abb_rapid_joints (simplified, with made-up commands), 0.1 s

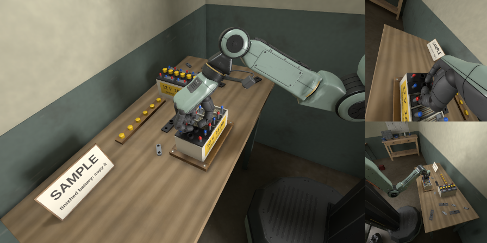R joints -15 3 116 23 -87 -31, 501 216 94, -1 4 -100, 62 79 3, 6, tips 23 36 128, 24 70 130, 8 53 80, -14 50 71. Torso joints 678. Base. Camera 279 571 539, 42 -58 -70, -85 -52 -9
MoveAbsJ [-15.2,2.9,116.0,23.2,-87.3,-30.6], v10, fine, tool0;
g_MoveTo 6.2;
Set_thumb [22.5,36.0,128.4];
Set_index [24.4,70.1,130.3];
Set_middle [8.2,52.6,80.0];
Set_ring [-13.6,49.8,71.0];
Set_torso [677.8];
Set_base [0.0,0.0,0.0];

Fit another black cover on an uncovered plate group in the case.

MoveAbsJ [-15.2,3.0,115.8,23.1,-87.3,-30.5], v10, fine, tool0;
g_MoveTo 9.1;
Set_thumb [22.5,36.0,129.4];
Set_index [23.4,74.1,130.3];
Set_middle [8.2,52.6,80.1];
Set_ring [-13.6,49.7,71.1];
